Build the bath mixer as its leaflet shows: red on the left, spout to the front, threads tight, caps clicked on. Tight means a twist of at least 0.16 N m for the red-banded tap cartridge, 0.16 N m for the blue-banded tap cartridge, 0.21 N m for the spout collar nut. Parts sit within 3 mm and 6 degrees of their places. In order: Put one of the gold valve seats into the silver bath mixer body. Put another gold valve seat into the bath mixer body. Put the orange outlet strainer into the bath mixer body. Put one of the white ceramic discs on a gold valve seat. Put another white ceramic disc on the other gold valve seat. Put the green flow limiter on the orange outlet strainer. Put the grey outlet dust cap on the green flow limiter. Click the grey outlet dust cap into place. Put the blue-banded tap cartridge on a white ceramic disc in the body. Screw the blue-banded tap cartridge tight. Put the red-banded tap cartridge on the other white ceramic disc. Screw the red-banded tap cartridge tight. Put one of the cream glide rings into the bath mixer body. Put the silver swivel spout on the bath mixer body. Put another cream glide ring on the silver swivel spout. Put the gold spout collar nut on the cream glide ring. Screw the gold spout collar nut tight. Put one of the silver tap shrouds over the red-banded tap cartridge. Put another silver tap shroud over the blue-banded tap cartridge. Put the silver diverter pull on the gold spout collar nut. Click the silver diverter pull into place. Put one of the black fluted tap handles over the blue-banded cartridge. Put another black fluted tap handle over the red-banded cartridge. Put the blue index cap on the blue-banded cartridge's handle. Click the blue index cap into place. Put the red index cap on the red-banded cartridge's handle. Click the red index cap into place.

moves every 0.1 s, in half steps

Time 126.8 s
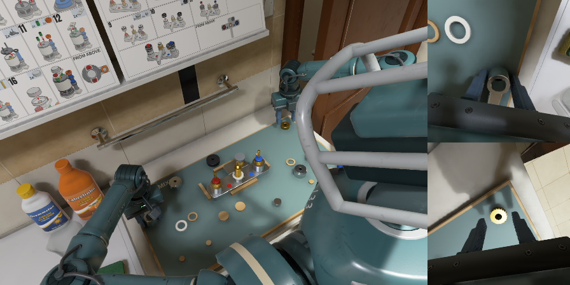C546 R552698459500600500598500518047e609621417 L434704364501600499410500455040e428632292

L500500500500500500460
L500500500501500502464
L501496502500506500500
L507478503500538500500
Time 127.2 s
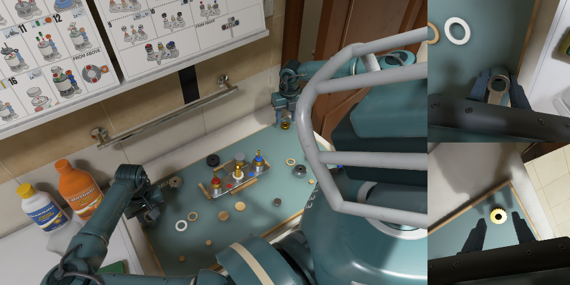C546 R552698459500600500598500518047e609621417 L434704365500600498408500461035e428632292

L514454508500572500500
L534436516500586500500
L555426527502590499500
L570430532500590500500e506468539
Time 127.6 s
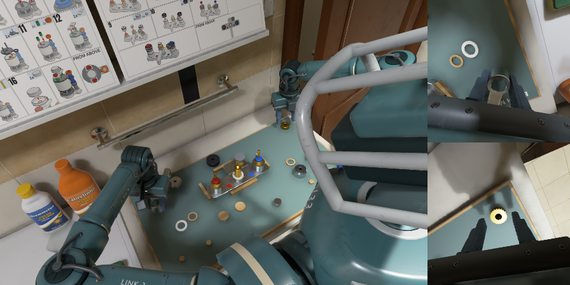C546 R552698459500600500598500518047e609621417 L443690369500600499403501525035e428628295

L577438536500588500500
L581446539500588500500
L581450539502590499500
L584454539502590499500
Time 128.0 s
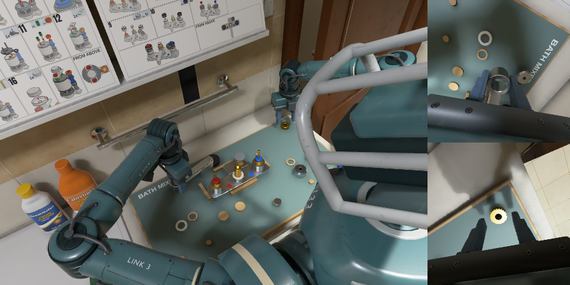C546 R552698459500600500598500518047e609621417 L461678378500600499440501580035e431622307

L585456541500590500500
L589462543499590498500
L589468543499588498500
L592474544502588499500
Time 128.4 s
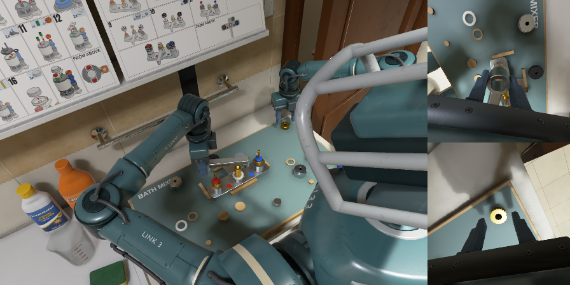C546 R552698459500600500598500518047e609621417 L480670387500600499504501600035e438619323

L593482543502590499500
L592498544499590498500
L585516541499588498500e557502561
L561542530502590499500
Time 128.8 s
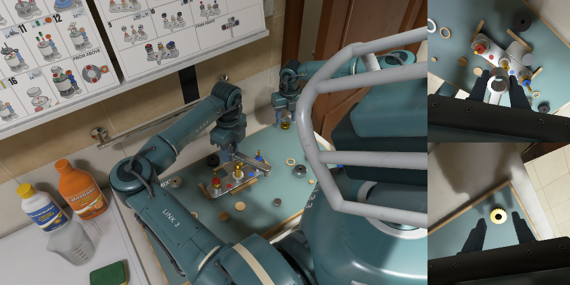C546 R552698459500600500598500518047e609621417 L499671397500600499566501575035e451619338

L535560518502584499500
L514562508499552498500
L504548502
L500526500
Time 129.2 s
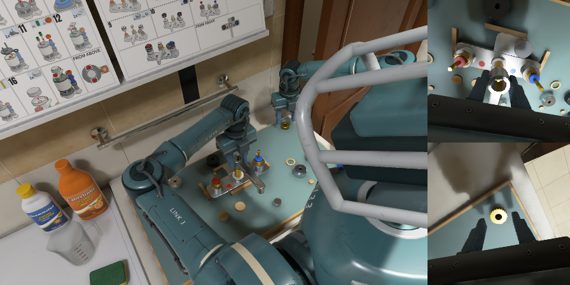C546 R552698459500600500598500518047e609621417 L502684398500600499587501550035e454625341

L500508500
hold
L499498498500500500500
L499498498
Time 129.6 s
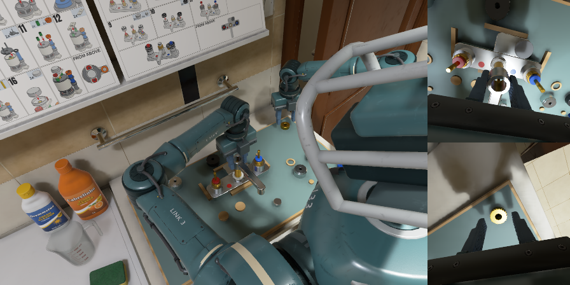C546 R552698459500600500598500518047e609621417 L502684398500600499586501550035e454625341

hold
L500506500
L499510498
L499512498
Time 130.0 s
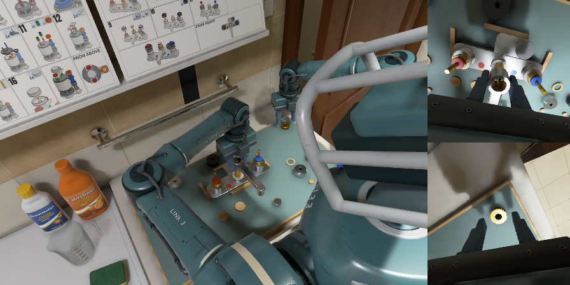C546 R552698459500600500598500518047e609621417 L502685398500600499586501550035e454626341

L500510500
L500516500
L500522500
L500530500
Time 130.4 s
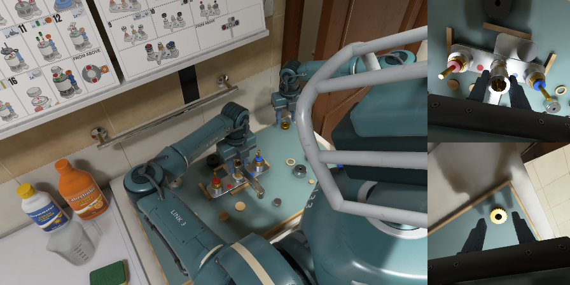C546 R552698459500600500598500518047e609621417 L502690398500600499586501550035e454628341

L500534500
L500528500
L500518500
L500508500
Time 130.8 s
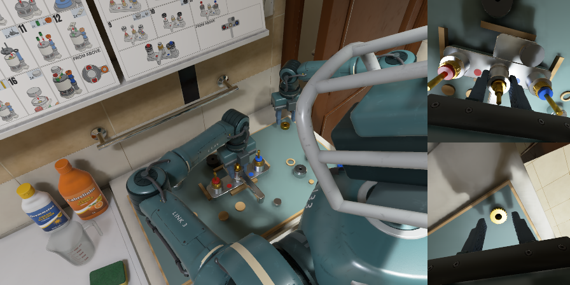C546 R552698459500600500598500518047e609621417 L502695398500600499586501550035e454631341

hold
hold
L500502500500498500515
hold
hold
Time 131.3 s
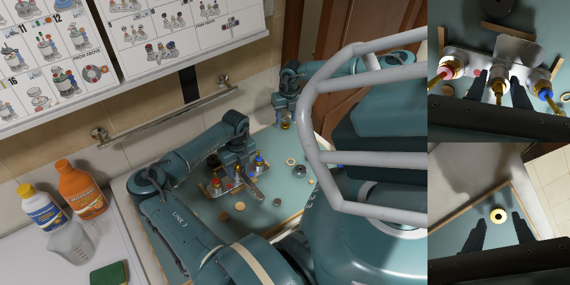C546 R552698459500600500598500518047e609621417 L502696398500600499586501551045e454631341

hold
L502484499
L502460499
L494434494500496500500
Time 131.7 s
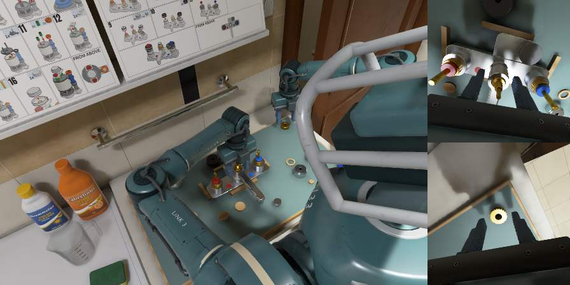C546 R552698459500600500598500518047e609621417 L502692398500600499586501551050e454629341

L485414488500486500500
R500500500 L470418474500474500500
L448444455500464500500
L430476442500456500500
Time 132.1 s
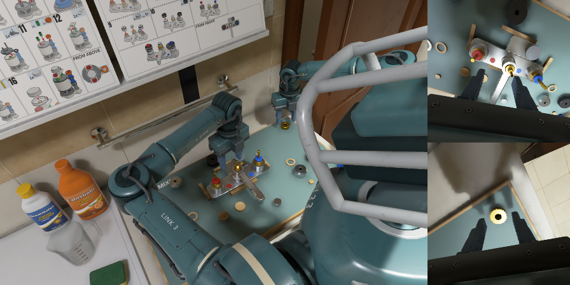C546 R552698459500600500598500518047e609621417 L496676392500600499575501566050e447622335

L422504436500454500500
L421526434499454498500
L423540435499454498500
L425550438498456501500
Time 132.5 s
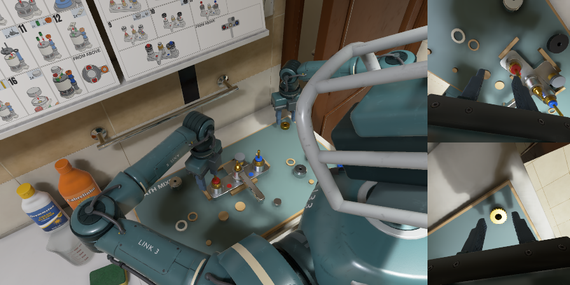C546 R552698459500600500598500518047e609621417 L479680378501600500548500588050e435624317

L427554440498456501500
L430558442500454500500e471516417
L433564443500454500500
L443562451498460501500
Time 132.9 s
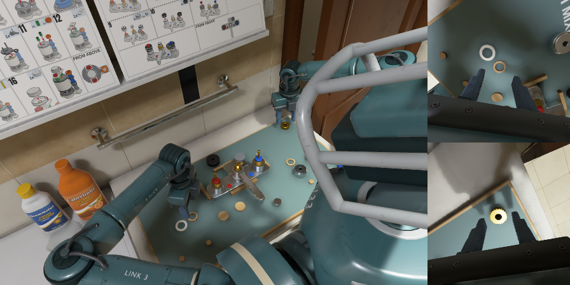C546 R552698459500600500598500518047e609621417 L463693364500600499515500599050e428629299

L460554466498470501500
L477538482500482500500
L489516493500492500500
hold
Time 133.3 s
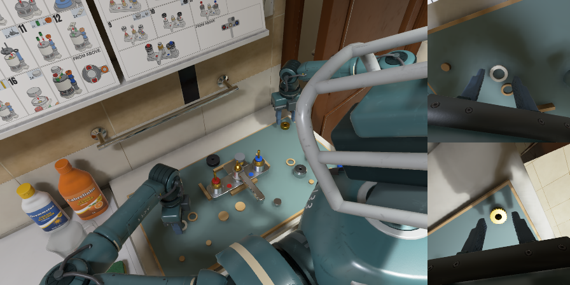C546 R552698459500600500598500518047e609621417 L457701359500600499499501600050e427631292

hold
hold
hold
L503512501
L503522501
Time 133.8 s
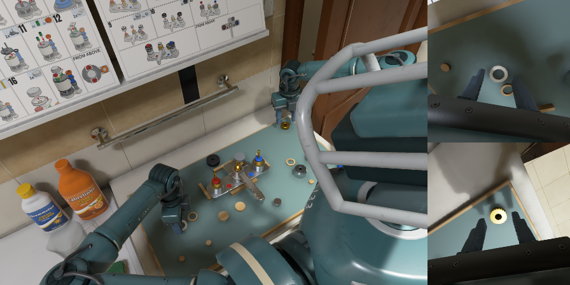C546 R552698459500600500598500518047e609621417 L457702359500600499499501600050e428632292

L500522500
L500516500
L500508500
hold
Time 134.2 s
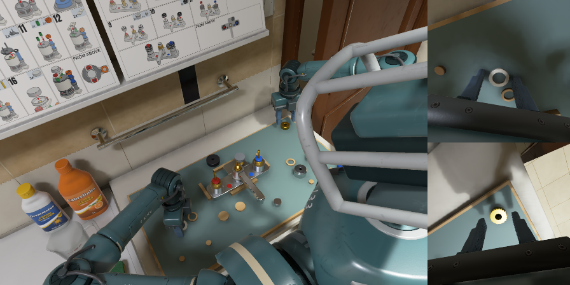C546 R552698459500600500598500518047e609621417 L458705359500600499499501600050e428633293

hold
hold
L500500500500500500460
L500500500500500500460
L500500500500500500460
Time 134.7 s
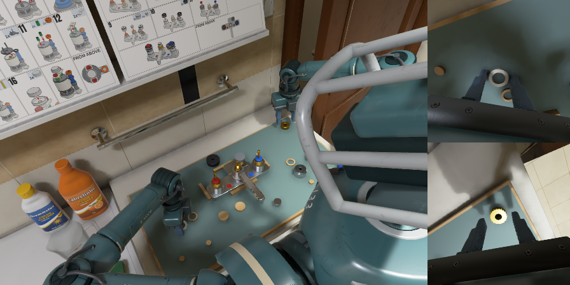C546 R552698459500600500598500518047e609621417 L457705359500600499499501600038e428633293

L500500500500500500462
hold
hold
R500508500 L501490502500504500500
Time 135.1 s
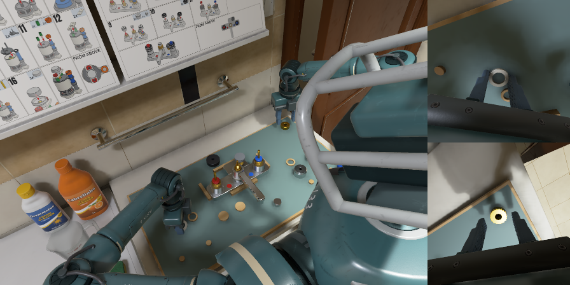C546 R552698459500600500598500518047e609621417 L457705359500600499500501600034e428633293

R498522501 L505468504500510500500
R498528501 L517448513500516500500
R500524500 L533434526500524500500
R500516500 L548430538500528500500
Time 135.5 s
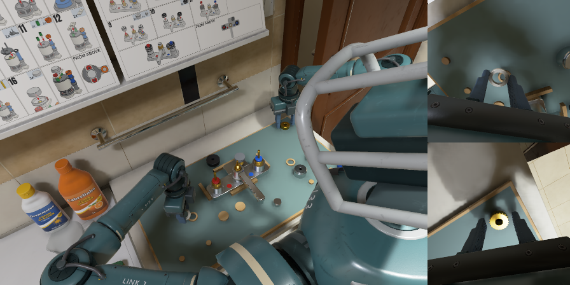C546 R552703459500600500598500518047e608623417 L463693364500600499514501599034e428630296

L556436547500530500500
Re501500502 L561444551500530500500e522472572
L565448554500528500500
L566454555500528500500
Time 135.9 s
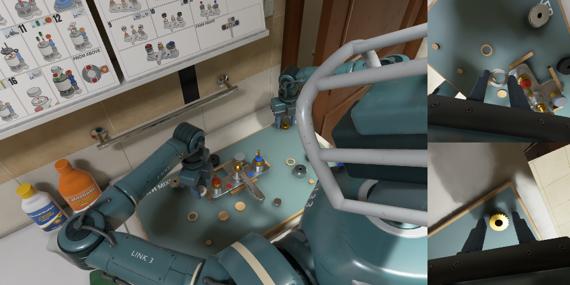C546 R552704459500600500598500518047e608624417 L476681375500600499536501593034e432624312

L570460558500530500500
R500500500 L571464559500530500500
L572470561502530499500
L571482559502528499500
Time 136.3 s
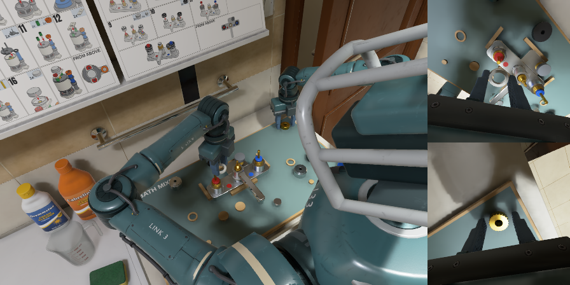C546 R552704459500600500598500518047e608624417 L491674389500600499556501583034e442621329

L571496559502528499500
L560516550500526500500
L536538531500520500500
L517550515503512501500
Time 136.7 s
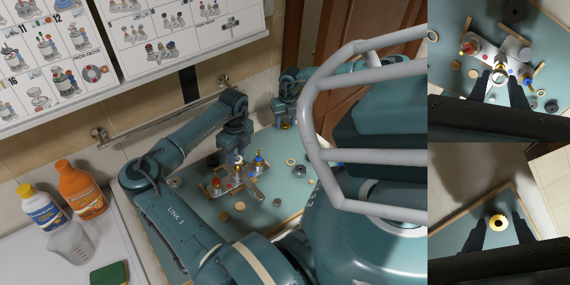C546 R552704459500600500598500518047e608624417 L502679398500600499569501572034e453622341

L506550506
L501536502
L497518499
hold
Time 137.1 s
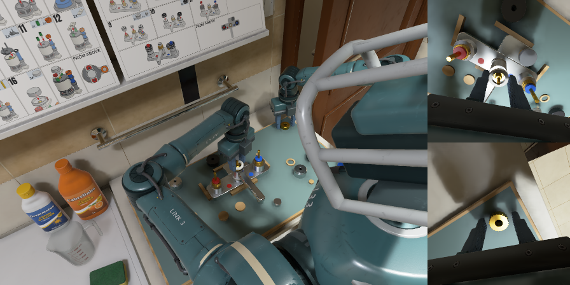C546 R552704459500600500598500518047e608624417 L502685398499600500570500571034e454626341

hold
hold
L500506500
L500512500499498498500
L500512500499490498500
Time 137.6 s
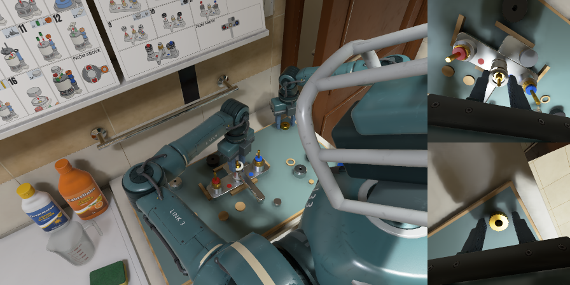C546 R552704459500600500598500518047e608624417 L502686398500600500570500572034e454627341

L500510500500478500500
L500508500500472500500
L500506500500474500500
L498504501500484500500
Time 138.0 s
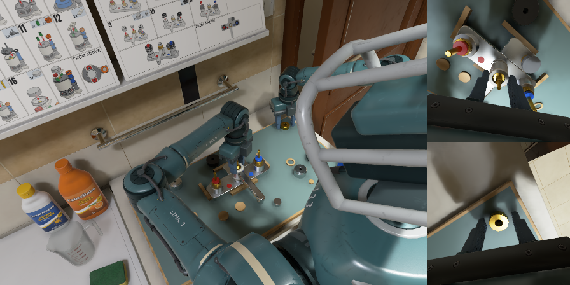C546 R552704459500600500598500518047e608624417 L502688398500600499556501583034e454628341

hold
hold
R500500500500500500460 L500500500500500500522
R500500500500500500460
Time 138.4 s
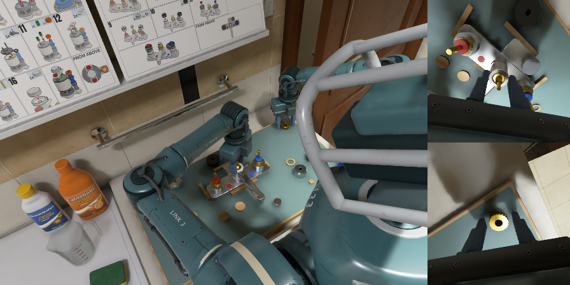C546 R552704459500600500598500518043e608624417 L502688398500600499554500584037e454628341

R500500500500500500460
R500500500500500500466
hold
hold
R499496498 L500496500
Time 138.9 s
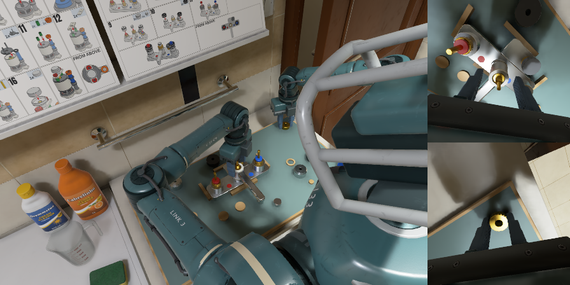C546 R552704459500600500598500518030e608624417 L502688398500600499554500584056e454628341

R493478493 L497478499500502500500
R484458482 L492458498500504500500
R468444461 L467452493500506500500
R454440442e492460498 L440460488500508500500
